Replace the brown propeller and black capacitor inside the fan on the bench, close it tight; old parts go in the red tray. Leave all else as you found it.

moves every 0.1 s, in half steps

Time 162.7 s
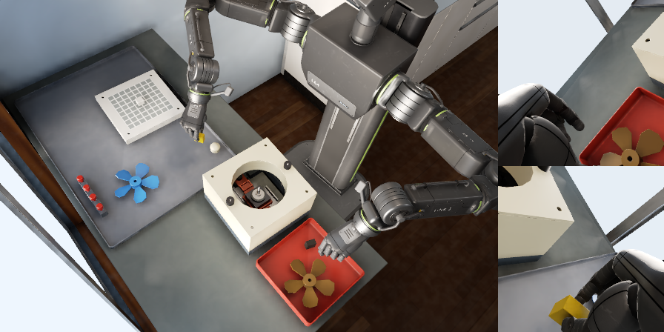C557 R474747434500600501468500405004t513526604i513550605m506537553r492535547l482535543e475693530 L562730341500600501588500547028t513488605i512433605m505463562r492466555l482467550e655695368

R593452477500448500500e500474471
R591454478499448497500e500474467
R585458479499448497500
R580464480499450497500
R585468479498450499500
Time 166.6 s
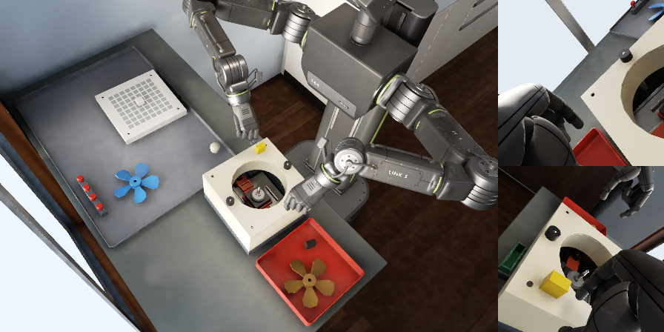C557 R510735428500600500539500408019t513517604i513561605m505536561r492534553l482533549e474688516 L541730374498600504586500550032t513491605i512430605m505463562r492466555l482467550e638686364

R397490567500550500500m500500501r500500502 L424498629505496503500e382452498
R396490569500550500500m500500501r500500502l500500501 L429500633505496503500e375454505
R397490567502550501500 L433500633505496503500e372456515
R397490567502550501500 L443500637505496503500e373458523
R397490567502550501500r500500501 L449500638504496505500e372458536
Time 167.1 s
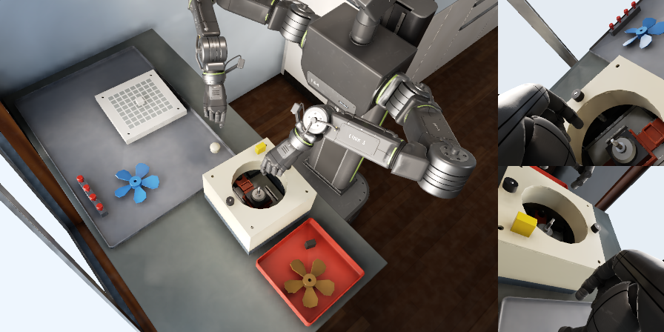C557 R489733441501600500505500400019t513517604i513561605m505536562r492534555l482533550e477691536 L527730400496600506585500553032t513491605i512430605m505463562r492466555l482467550e613677365

R397490567501550503500 L456504638505496503500e378446552
R397490567501550503500 L461512630505498503500e386450559
R397490567501550503500 L475530598505498503500e409472546
R397490567502550501500 L485544560
R397490564502550501500 L497540527
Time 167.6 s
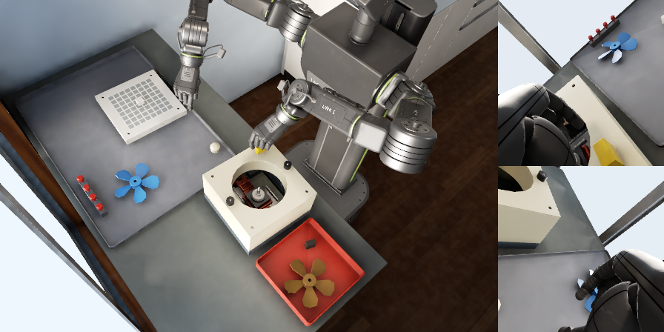C557 R468732455501600500471500404019t513517604i513561605m505536562r492534556l482533550e482696550 L521735421495599508584500555032t513491605i512430605m505463562r492466555l482467550e592669375

R401490562502550501500 L502526508
R412490555502544501500
R428492549501536503500
R453494532501524503500
hold
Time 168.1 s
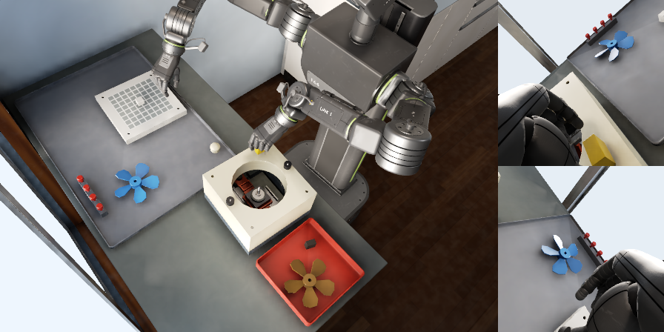C557 R452730464500600500448500415019t513517604i513561605m505536562r492534556l482533550e485698555 L521737421494599509584500554032t513491605i512430605m505463562r492466555l482467550e590671375

hold
hold
R503498499500500500500
hold
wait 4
R507496497 L504500498
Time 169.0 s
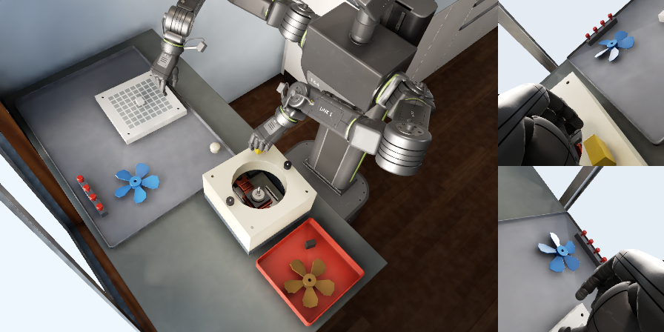C557 R452730465500600500447501415019t513517604i513561605m505536562r492534556l482533550e485698555 L521737421494599509584500554032t513491605i512430605m505463562r492466555l482467550e590671375

hold
hold
hold
hold
L503514502500498500500t500498500i500501500
L502528504500494500500t500492500i500507500e482500510
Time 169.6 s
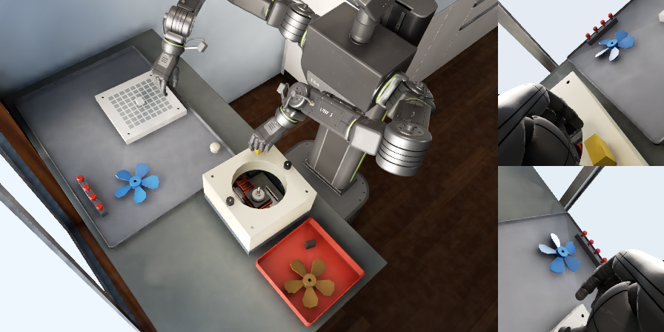C557 R452730464500600500447501415019t513517604i513561605m505536562r492534556l482533550e484698555 L521738421494599509584500555031t513490605i512430605m505463562r492466555l482467550e590671374

L502530504t500488500i500511500e481498511
Lt500488500i501512500
Li501509500
L504500500t501496499i501506499
Lt501492497i501510497m500500498r500500498l500500498
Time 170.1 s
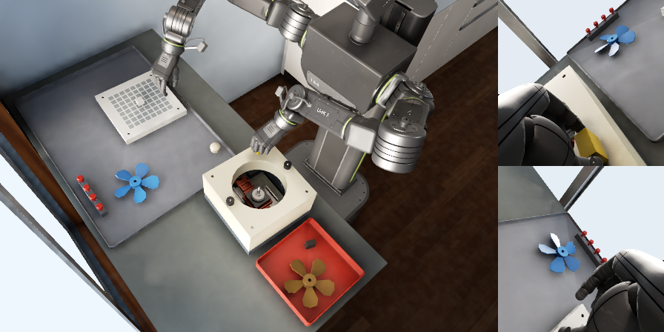C557 R452730464500600500447501415019t513517604i513561605m505536562r492534556l482533550e484698555 L521741421494599509582500557014t513479605i513442606m505463562r492466555l482467550e588670376

Lt501488496i502514496m500500497l501500498
Lt501487497i502512497r500500497
Lt501486497i502513497m500500497l501499498
Lr500500498
L503496499t501487497i501513496m500500497r500500498l500500498
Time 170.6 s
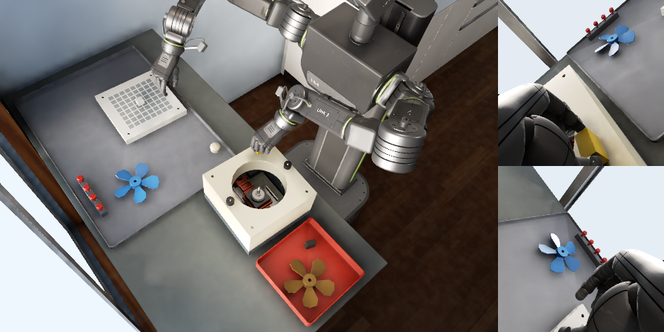C557 R452730464500600500447501415019t513517604i513561605m505536562r492534556l482533550e484698555 L521741422494599509582500557013t513478604i514443606m506463558r492466552l482466547e588670376

L503480492e513482506
L501464479m500500497r500500498l500500498e527474503
L496464447500498500500e544482490
L492474416500496500500e556506472
L488492390m500499498r500499498l500499499e559532460
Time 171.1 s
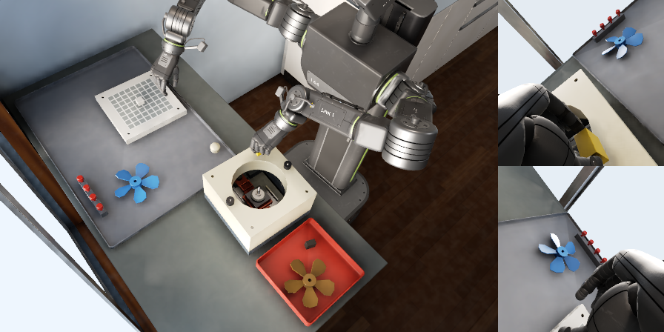C557 R452730464500600500447500415019t513517604i513561605m505536562r492534556l482533550e484698555 L520737415494599509582500557013t513479604i513443605m506463554r492466549l482466544e594668375

L489504381500494500500
L490518401
L495528430
L499526461
hold
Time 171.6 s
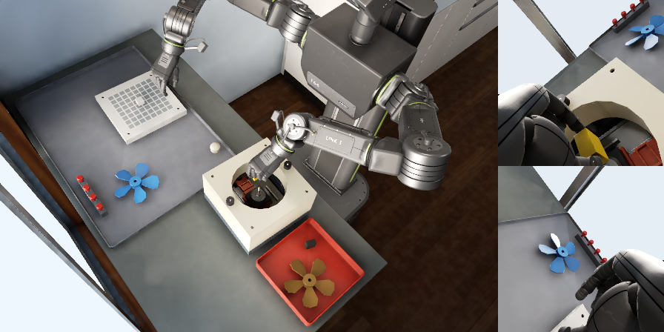C557 R452730464500600500447501415019t513517604i513561605m505536562r492534556l482533550e485699555 L518740397494599509581499559014t513479604i513443605m506462553r492466548l482466543e601675368

hold
Lr500499499l500499499
hold
hold
L490506520497498501500
L477516535496498500500
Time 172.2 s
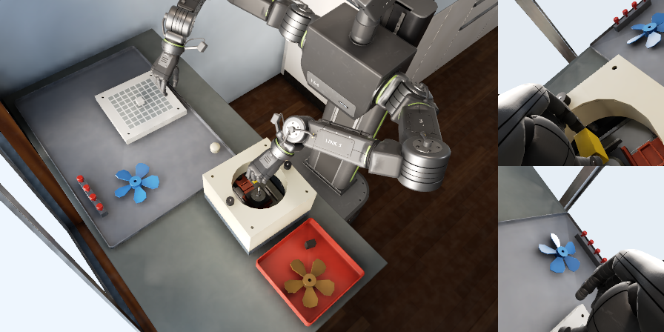C557 R452730464500600500447501415019t513517604i513561605m505536562r492534556l482533550e484699555 L518741397494599509580500559014t513479604i513443605m506462553r492465547l482465543e601675368

L467542550496496500500
L466568552497496498500e413524525
L475588539
L488594523
L497586508
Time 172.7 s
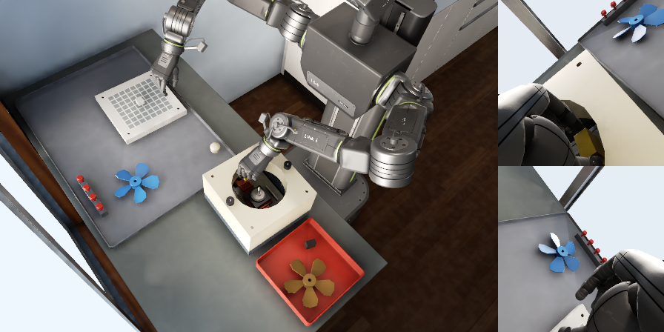C557 R452730464500600500447501415019t513517604i513561605m505536562r492534556l482533550e484698555 L511754405495600506579500561014t513479604i513443605m506462553r492465547l482465543e586680372

L503570502
L504544500
hold
hold
hold
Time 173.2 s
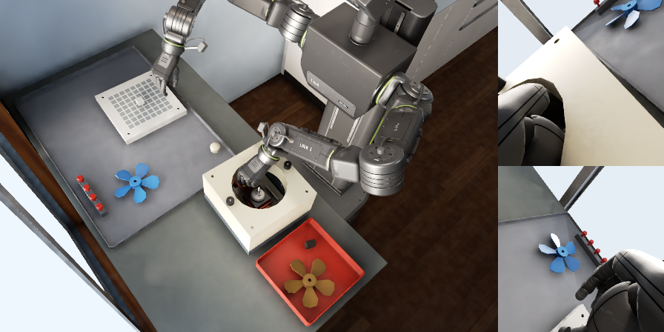C557 R452730464500600500447501415019t513517604i513561605m505536562r492534556l482533550e485698555 L511763406495600506579500561014t513479604i513443605m506462553r492465547l482465543e584687371

L503500499
hold
L503502499
L503504499
L503508499
L503510499
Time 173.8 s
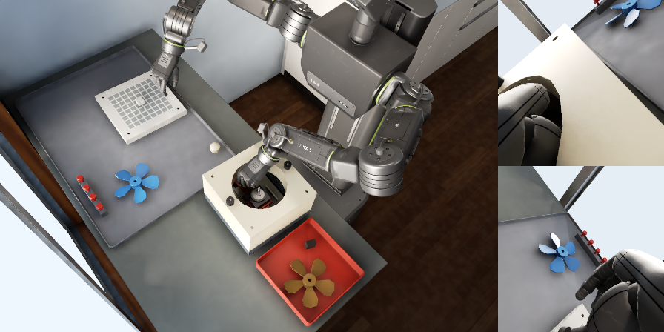C557 R452730464500600500447501415019t513517604i513561605m505536562r492534556l482533550e485698555 L512764405495600506579500561014t513479604i513443605m506462553r492465547l482465543e584687371

L503512499e493504503
L502514501
L502512501
L502512501
L503508499
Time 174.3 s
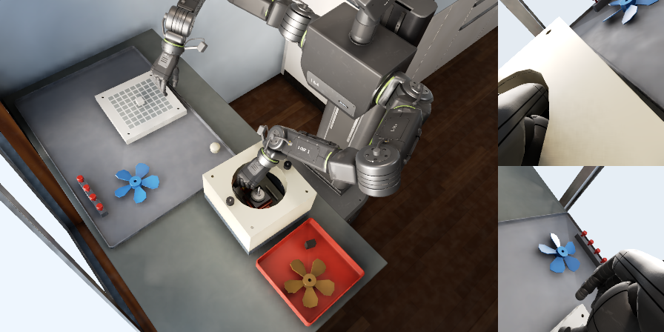C557 R452730464500600500447501415019t513517604i513561605m505536562r492534556l482533550e485698555 L511767406495600506579500561014t513479604i513443605m506462553r492465547l482465543e583688371

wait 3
L503500499t501490498i501510498
Lt500497499i500503499
L503498499t500501500i500499500
Lt500501500i500499500
L503490499t500502500i500499500
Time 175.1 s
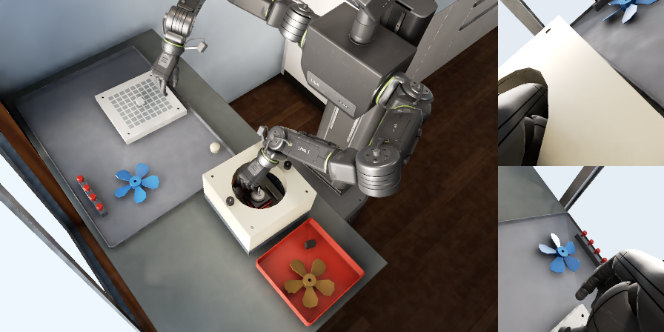C557 R452730464500600500447501415019t513517604i513561605m505536562r492534556l482533550e485698555 L511767405495600506579500561016t513480604i512441605m506462553r492465547l482465543e583689371

L503482499t500502500i500498500
L503464499t500506500i500494500m500500501r500500501l500501501
L502446501t500505500i500495500m500501505r500502503l501502502
L502420501m500500505r500501505l500502504e520448506
L506400499m500500505r500501503l500501503e531434508
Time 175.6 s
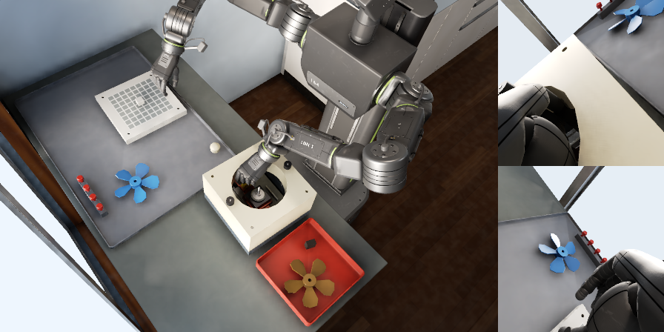C557 R452730464500600500447501415019t513517604i513561605m505536562r492534556l482533550e485698555 L511758405495600506579500561024t512486604i512436605m506462557r492466551l482467546e585684371

L516392482502502501500m500500504r500500502
L529400466m500501504r500499503l500500503
L538426453503504502500
L539452451503504502500r500500503l501500503
L528476464
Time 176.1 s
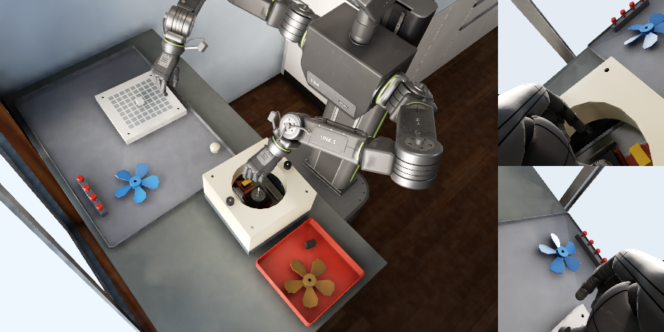C557 R452730464500600500447501415019t513517604i513561605m505536562r492534556l482533550e484698555 L516742399494600508580500560024t512486604i512435605m506463562r492465554l482467549e598675369

hold
hold
hold
hold
hold
Rt500495500i500506500 L516486482
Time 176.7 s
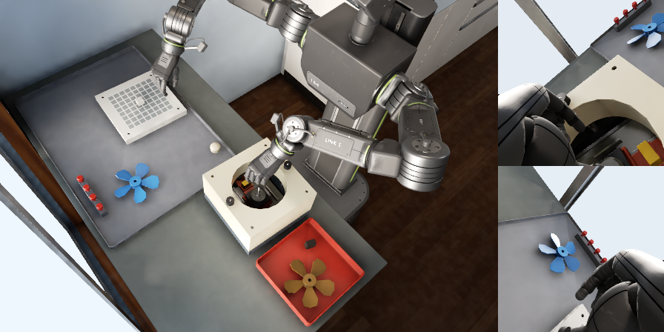C557 R452730464500600500447501415019t513517604i513561605m505536562r492534556l482533550e485698555 L517741397494599508580500559024t512486604i512435605m506463562r492466555l482467550e601675368

R503496499t500492500i500508500 L531476463500502500500
L555470433498506499500e586498484
R502498497 L575474410497508498500
R494510480500504500500 L588478393495508497500
R484526459500510500500 L593480386495508497500
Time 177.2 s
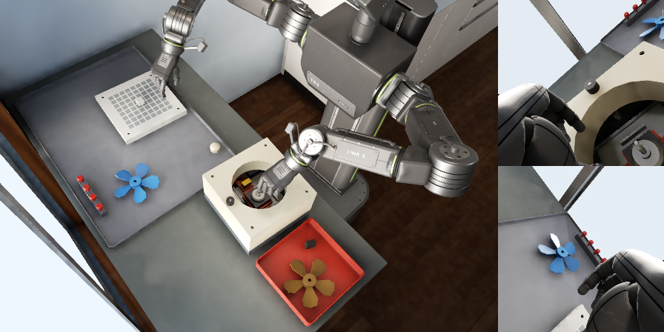C557 R452730464500600500446500416030t512509604i513569605m505536562r492534556l482533550e484698555 L527736384495600507582500557024t512486604i512435605m506463562r492466555l482467550e618676365

R468544432500516500500e467478433 L593482386493508496500e628536497
R458554411500522500500 L593482386493510496500e621540504
R451562399499526502500 L594484387493510496500e614542512
R450564394501526503500 L595482385493508496500e605546515
R451566392501526503500 L595482385493508496500e591548518
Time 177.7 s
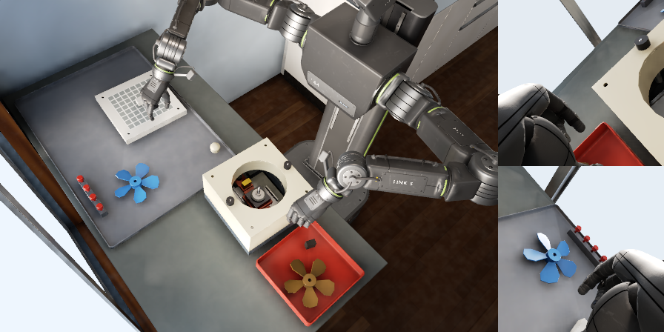C557 R444741447501600501435501424031t512509604i513569605m505536562r492534556l482533550e477694538 L546733361497600503586501551024t512486604i512435605m506463562r492466555l482467550e643685366

R451566392499526502500 L591482388495508497500e576544518
R449568391498528503500 L582486403495508497500
R448568393498528503500 L568488420495506497500
R448568393499528502500 L544492450
R450566394499526502500 L523494475
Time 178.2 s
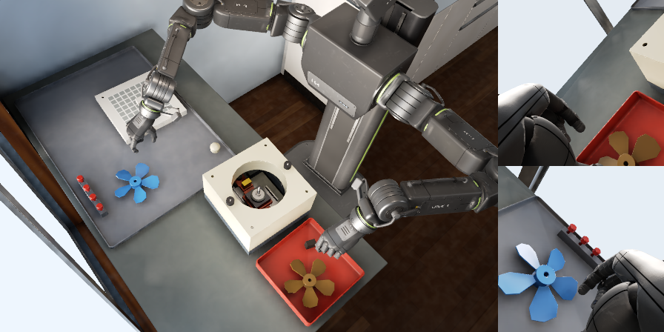C557 R433754426501600501422502437031t512509604i513569605m505536562r492534556l482533550e472696512 L561730342499600500588501547024t512486604i512435605m506463562r492466555l482467550e655692369

R454568401499524502500
R460572415498522503500
R473572442498516503500 L502498501
R485566469
R495546490
